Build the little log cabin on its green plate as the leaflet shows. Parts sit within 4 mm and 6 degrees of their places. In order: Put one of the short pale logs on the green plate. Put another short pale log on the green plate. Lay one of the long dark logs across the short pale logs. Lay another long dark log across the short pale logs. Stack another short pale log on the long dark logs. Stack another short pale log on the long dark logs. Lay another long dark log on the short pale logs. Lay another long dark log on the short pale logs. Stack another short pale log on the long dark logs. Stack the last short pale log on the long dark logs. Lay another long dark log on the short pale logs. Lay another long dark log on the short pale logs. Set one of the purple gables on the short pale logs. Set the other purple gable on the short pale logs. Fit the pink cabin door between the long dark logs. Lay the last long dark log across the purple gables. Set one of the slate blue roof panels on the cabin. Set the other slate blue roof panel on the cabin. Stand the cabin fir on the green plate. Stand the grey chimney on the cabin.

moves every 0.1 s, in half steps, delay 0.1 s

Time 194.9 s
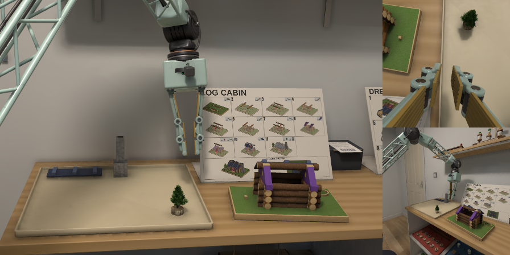C515 R495598581511596475401510494021e444453508

R388506523529504507500
R387508524527504508500
R388506526526504510500
R388506529526504513500
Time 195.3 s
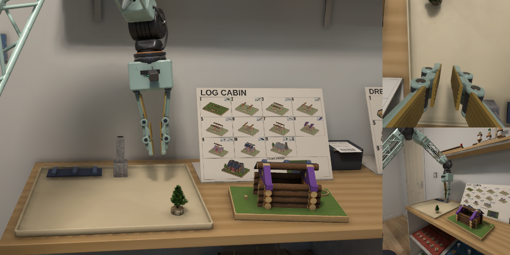C515 R471600585509599493400509498021e432444500

R388510531525504514500
R390510533521500513500
R390512536515494511500
R389512537509490508500
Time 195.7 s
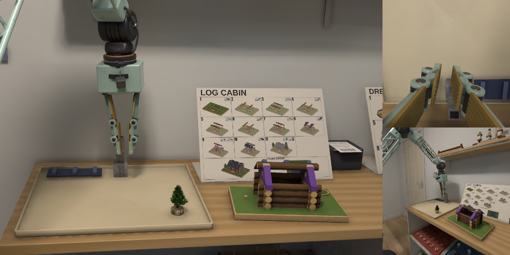C515 R448602592503600508400504500021e423441498

R392516540503486505500
R393522541500484506500
R396528544499484504500
R406534545499484504500
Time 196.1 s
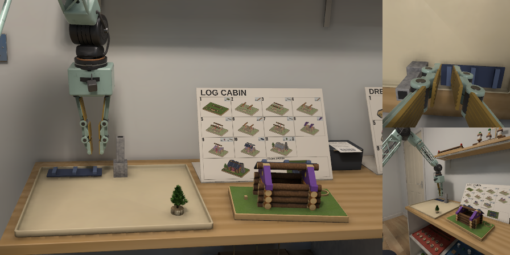C515 R426606599501599510401502490021e413444504

R435538533499488504500
R467536519
R486524509502498504500
R495516506
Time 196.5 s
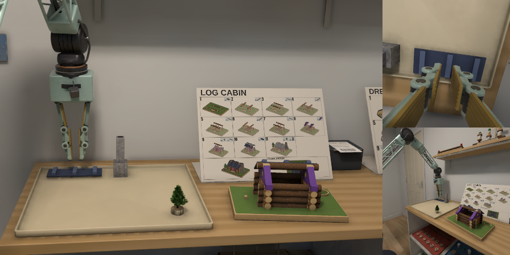C515 R414613605500600508401501484021e409449511

hold
hold
R500500500
R499500501500500500500
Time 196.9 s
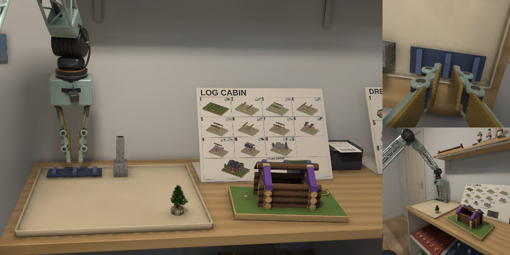C515 R413614605499600509401500483021e409449511

hold
R500504500
R500516500
R500532500
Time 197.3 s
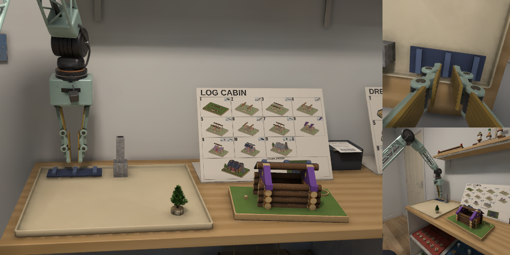C515 R413615605499600509401500483021e409450512

R500540500
R500534500
R500520500500500500500
hold
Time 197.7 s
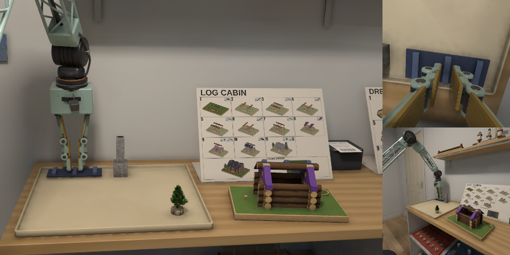C515 R413622605499600509401500483021e409453516

hold
R500500500500500500486
hold
hold
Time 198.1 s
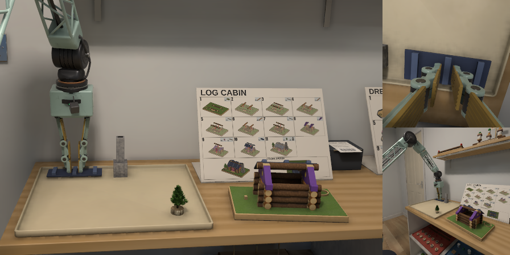C515 R413622605499600508401500483021e409453516

hold
hold
hold
R500500500500500500496
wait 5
R500480500
R504458496
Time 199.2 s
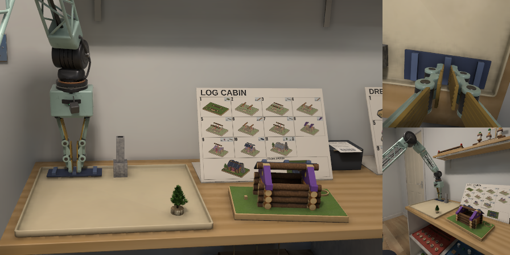C515 R413622605499600508401500483011e409453515

R518436474503502500500
R536432451504506501500
R556436429503510503500
R570450423502510504500
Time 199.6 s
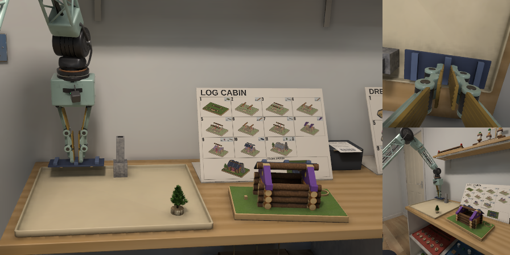C515 R418609598499599512401500486011e412442501

R581464422500508506500
R587468425500506508500
R593472430502502507500
R597476434505498507500
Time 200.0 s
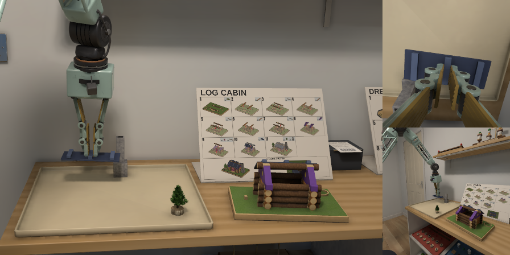C515 R435601583494599515401495491011e422434487

R600478439506500505500
R605482443509500505500
R606484448510500504500
R608484449511502502500
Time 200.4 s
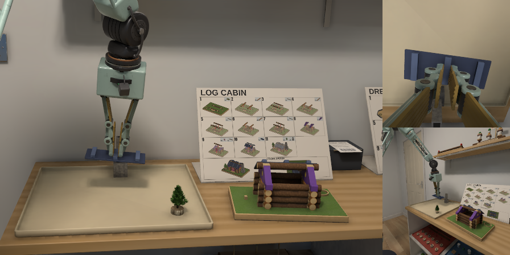C515 R456597570488597522401490490011e434430475

R608484455510502501500
R610488459511502499500
R613490464513502498500
R614490466514502496500
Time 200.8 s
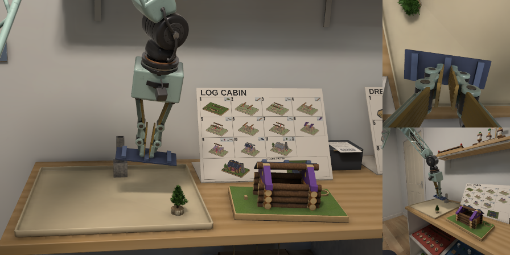C515 R478594561486594531401489489011e445429466

R614490468515500495500
R616492470517500493500
R616492473517500493500
R618494477515500492500
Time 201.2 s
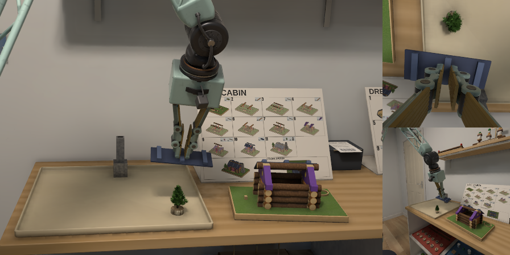C515 R502591554487590542401492488011e456431460

R618494480516500491500
R617498481516502491500
R618498482517508493500
R618500485517510496500
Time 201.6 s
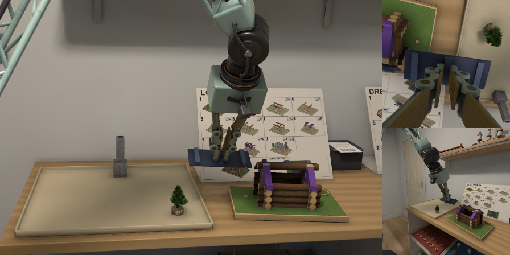C515 R527590550490585552401497487011e469435456

R620502487517512496500
R618508491515512498500
R617514492512512495500
R610520494510512495500
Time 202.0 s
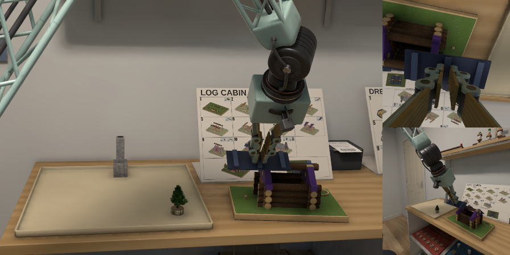C515 R551591547495579561400498493011e484442454

R578524500
R543524509
R516520512
R509512508
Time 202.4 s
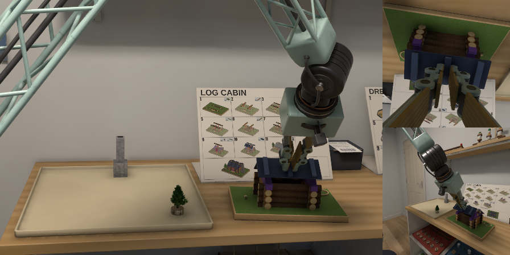C515 R566596547498577564400499497011e493448455

R504506504501502499500
R501504501
hold
hold
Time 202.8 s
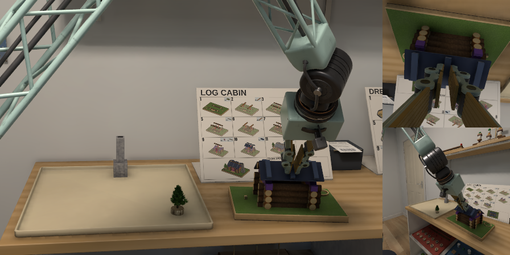C515 R566597548499577564400500498011e493449455

R499506504
R499514507
R500518508
R500512508
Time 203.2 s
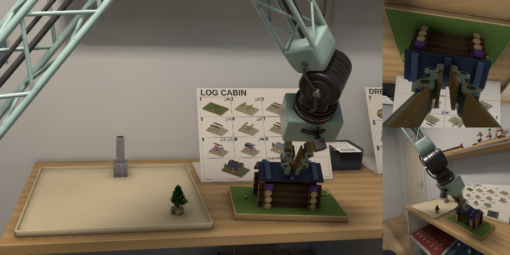C515 R566599549499577564400500498011e494450457

R500506506
hold
hold
R500494500
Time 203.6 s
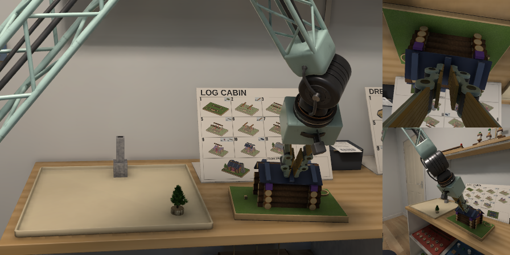C515 R566600549499577564400500498011e495450457

R500486500
R500486494
R501492490
R501496490
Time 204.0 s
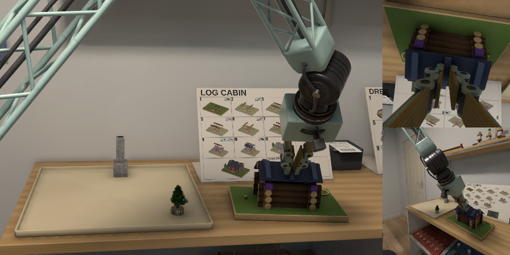C515 R566598549499577564400501498011e493449456

hold
hold
hold
hold
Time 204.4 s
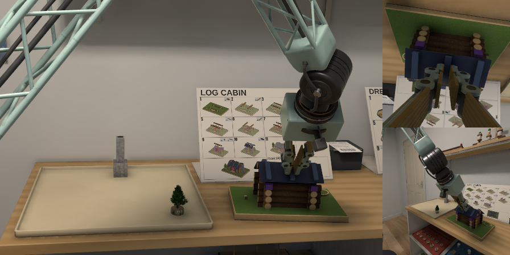C515 R566598548499577564400500498011e493449456

R500504503501502501500
R502508507503502500500
R500510508
R499510507
R499506504
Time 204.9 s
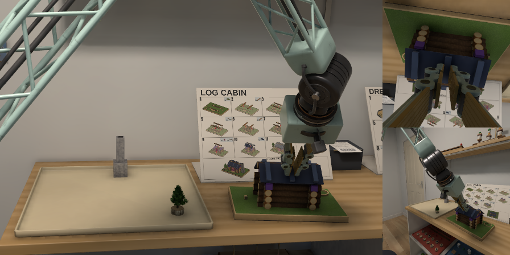C515 R567599549500576565400500499011e494450457

hold
hold
R497500500501506493500
R496498499501510487500
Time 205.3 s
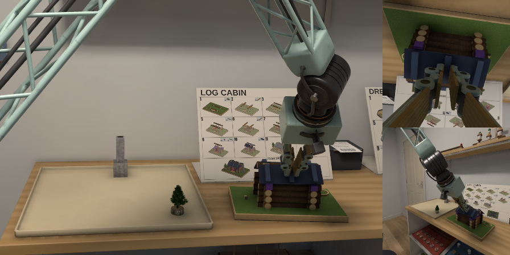C515 R567600549500576565400501499011e493449457

R493496499499508489500
R496500499
R499502501499498504500
R503504503499494507500
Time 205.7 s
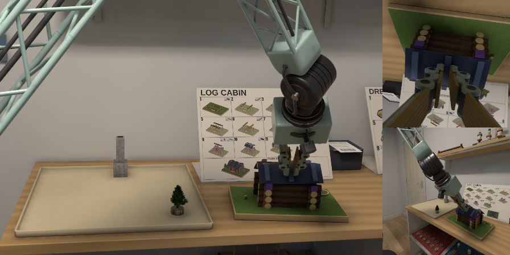C515 R565599549508576565400507504011e490447457

R503502503499492510500
R503502503500494508500
hold
hold
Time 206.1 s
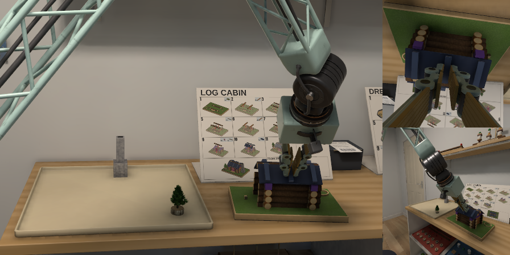C515 R566600550500576565400501500011e494450457

hold
R501500499
R501502499
hold
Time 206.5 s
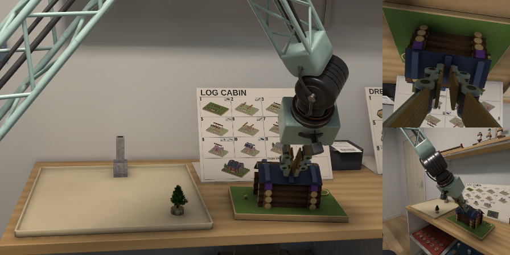C515 R566600550500576565400501500011e494450457

R501500499
hold
hold
R500500500500500500510
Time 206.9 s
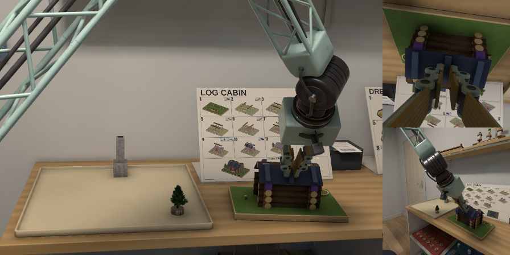C515 R566600549500576565400501500011e494450457

hold
hold
hold
hold
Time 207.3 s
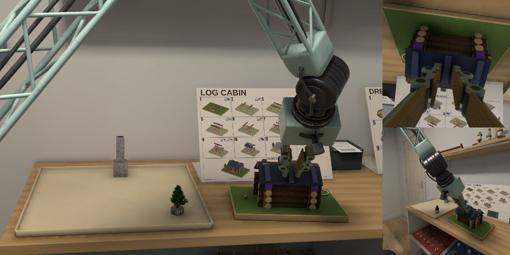C515 R566600549500576565400501500021e494450457

hold
R499486489
R493472475499502501525
R460468470492506506500
R426478474486510512500
R406488485478516515500
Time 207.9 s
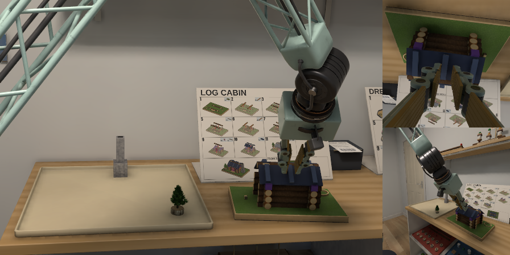C515 R561595545500578563400498503028e486443453

R406496491473520518500
R406502499471522517500
R411504498471522517500
R412502499471520514500
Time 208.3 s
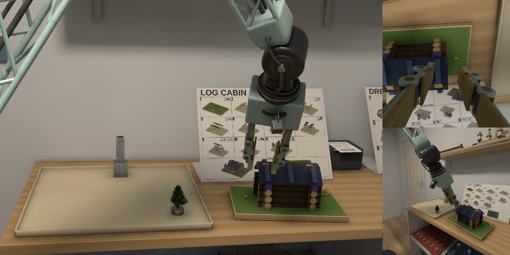C515 R542595543500587549402489519046e472436456

R415504499472520513500
R413504498472520510500
R415504499472520510500
R414506500472520507500
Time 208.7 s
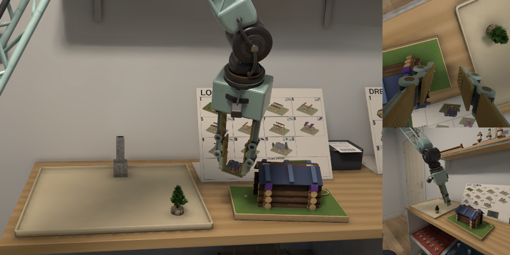C515 R524595542499595533408487536046e460432460

R412508499472520504500
R408512498470520503500
R402518498469520502500
R409528499472518502500
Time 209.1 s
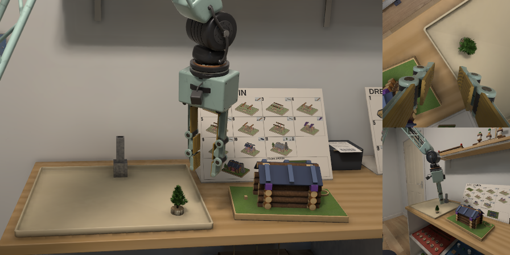C515 R506597542501599514415494552046e449431467

R438534500479510503500
R469534499488502505500
R487526499495500506500
R493516499496500504500
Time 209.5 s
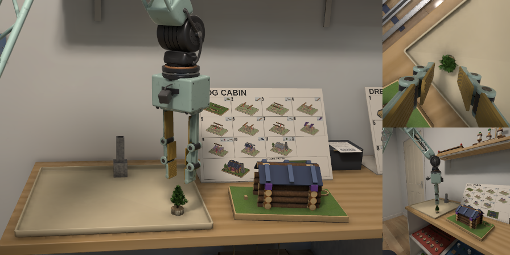C515 R495603542501600501419501558046e448434474

R497506500
hold
hold
hold
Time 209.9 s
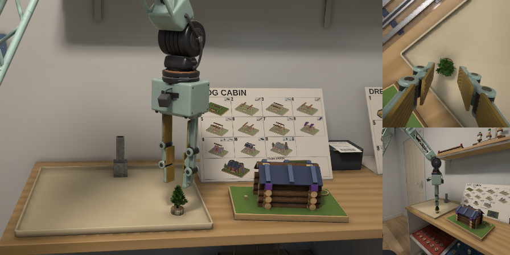C515 R494605542500600499419500558046e448434475

R500518500
R500540500
R500568503
R501578501503500500500
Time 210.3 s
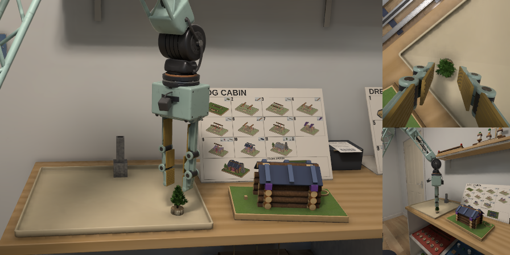C515 R494610542500600499419500558046e451437480

R500568500
R499546499
R499522499
R500508500
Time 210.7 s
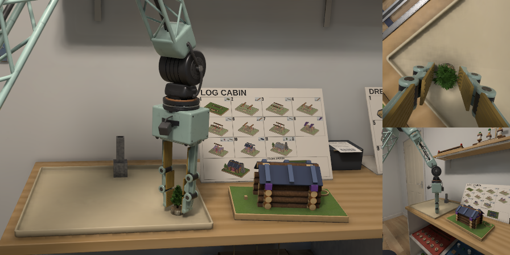C515 R494623542499600500419499558046e456442485

hold
R500500500500500500484
hold
R500500500
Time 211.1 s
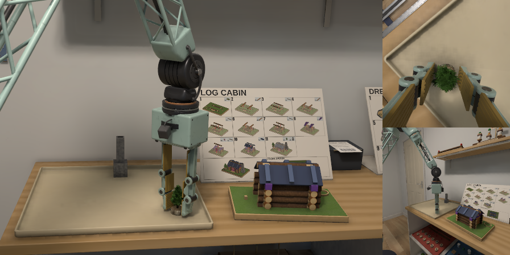C515 R494623542500600500419499558046e456442485

hold
hold
hold
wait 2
R500480500
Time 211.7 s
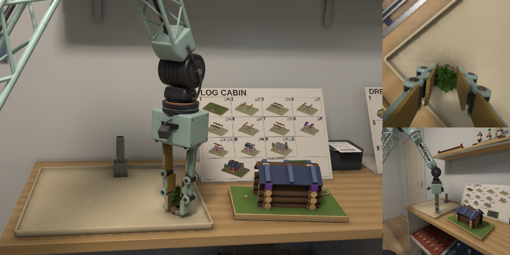C515 R494623542500600500419499558035e456442485

R501456501
R513426504
R529410510
R555410520499502501500
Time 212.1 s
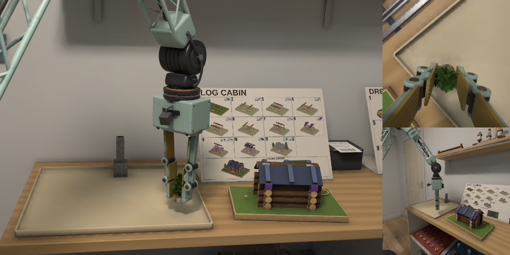C515 R497610543500600501419500558035e451437478

R579424528499504501500
R598442534497506500500
R604452537
R610464539500504497500
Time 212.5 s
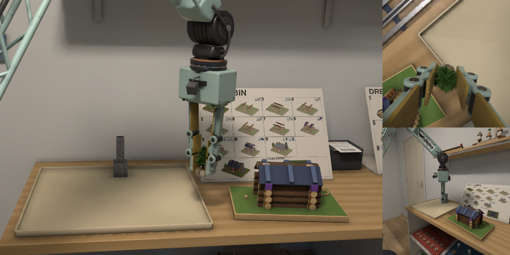C515 R515596549498600500420499560035e458439477

R613472539501506496500
R614476541503506497500
R614480541503504497500
R614484541501504496500
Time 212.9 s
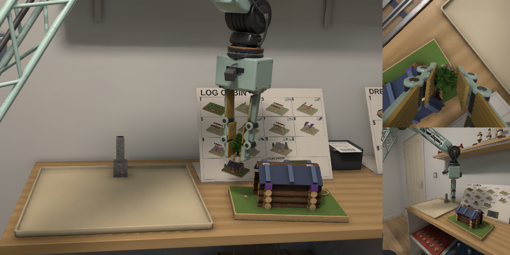C515 R538590557498600500422499563035e470447482

R614488541501506496500
R615492539
R615496539503504497500
R617502538504506496500
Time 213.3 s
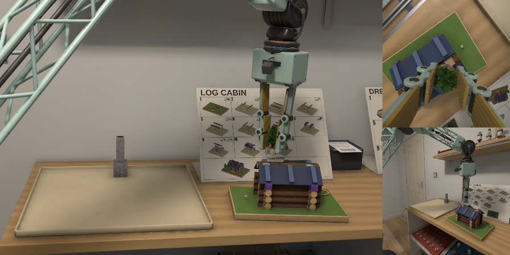C515 R561587565498600499424499565035e484460489

R618506539503506494500
R617516538501504496500
R612528536501504496500
R604552531
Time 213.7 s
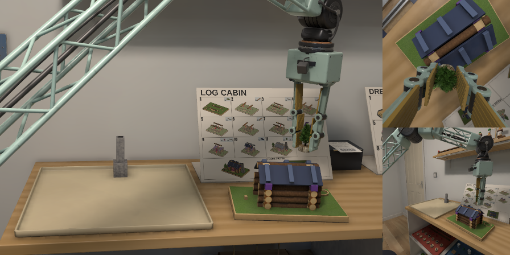C515 R584589573498600499427499568035e500479497

R585574525504504496500
R549598514
R513608506
R493590502
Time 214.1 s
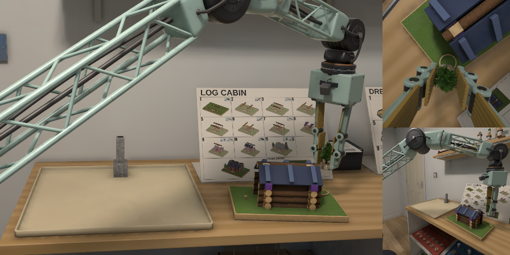C515 R595607576498600500428499569035e510495501

R493562502
R494534500
R497520500
R499510499
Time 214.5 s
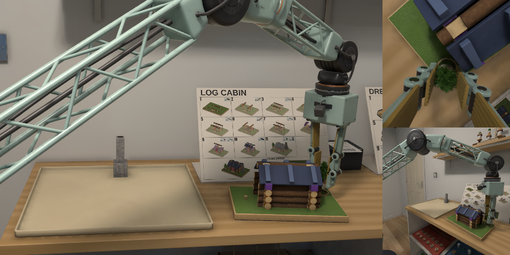C515 R594616576500600501428500569035e509495502

hold
hold
hold
R499508501
R499516501
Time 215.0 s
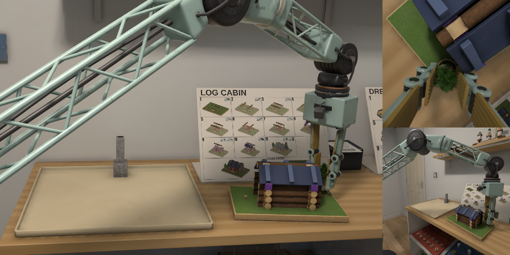C515 R594616576500600501428500569035e509496502

R497520500
R499516499
R500508500
hold
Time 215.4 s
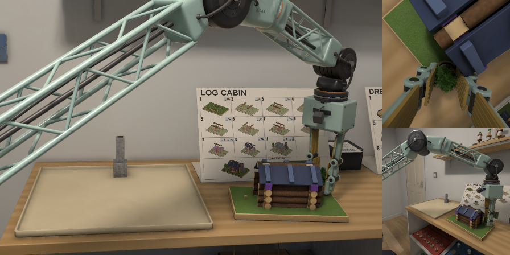C515 R594620576500600501428500569035e510497502

hold
R500500500500500500510
hold
hold
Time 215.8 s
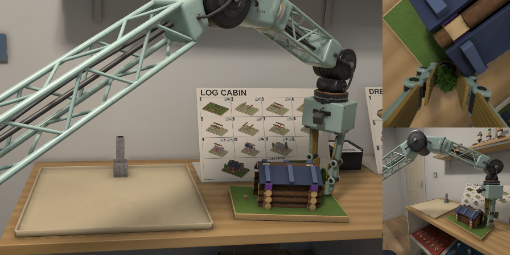C515 R594620576500600501428500569041e510497502

hold
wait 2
R500482500
R500460500
R500428500
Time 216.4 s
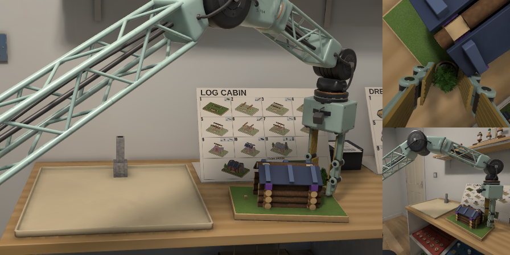C515 R594618576500600501428500569046e509495502

R497408500499500501490
R485394502
R466398505
R437418508500496500500
